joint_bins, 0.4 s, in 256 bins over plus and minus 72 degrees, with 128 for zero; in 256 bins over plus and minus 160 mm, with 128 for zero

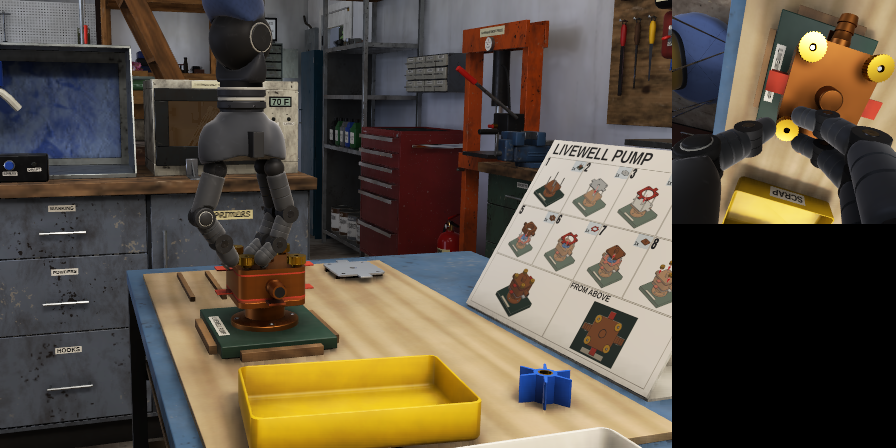R joints 129 16 -124 133 -50 13 -161, 514 -11 136, 1 0 -100, 100 4 1, 15, tips 0 -20 177, 15 17 177, -15 19 178. Torso joints 655. Base. Camera 152 -927 331, 47 87 -16, 88 -47 1

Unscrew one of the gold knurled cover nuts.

126 129 131 127 125 128 201 46 128 123 128 128 133 128 128 132 128 128 128 128 128
